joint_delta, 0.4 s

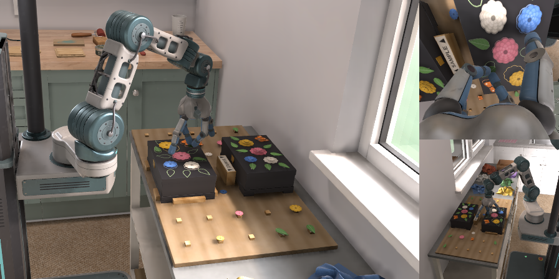R joints 72 -103 17 107 0 56 -94, 428 32 137, 0 0 -100, -58 81 0, 0, tips 0 -8 157, 98 0 156, 0 11 158, -98 0 156. Torso joints 534. Base. Camera 45 -1431 837, 26 87 -42, 96 -26 7

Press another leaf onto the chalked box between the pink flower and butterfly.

R494504518500506487606500t500507496i500500500m500489494r500500500 B500500500
